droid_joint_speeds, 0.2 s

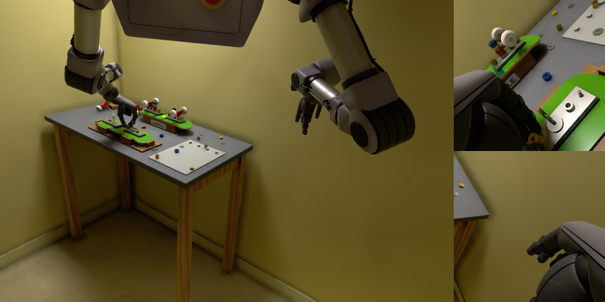R joints -36 30 139 9 -65 24, 306 -329 1006, 0 0 -100, 100 0 0, 96, tips 15 -12 123, 26 105 124, 5 106 125, -16 106 122, -40 102 103. L joints 19 20 65 51 -66 -62, 525 365 848, -1 1 -100, -70 71 1, 10, tips 15 -33 124, 21 -58 126, 5 -57 126, -12 -43 56, -27 -39 52. Torso joints 764. Base. Camera -693 -130 1348, 90 4 -43, 9 -99 8

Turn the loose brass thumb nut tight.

[0.00, 0.00, 0.00, 0.00, 0.00, 0.00, 0.00, 0.000, 0.000, 0.000, 0.000, 0.000, 0.000, 0.000, 0.000, 0.000, 0.000, 0.000, 0.000, 0.000, 0.000, 0.000, -0.54, -0.33, 0.69, -1.54, 0.85, 2.58, 0.84, -0.001, 0.020, 0.003, 0.000, -0.016, 0.004, 0.000, -0.025, 0.001, 0.000, 0.000, 0.000, 0.000, 0.000, 0.000, 0.000, 0.000, 0.000, 0.00]
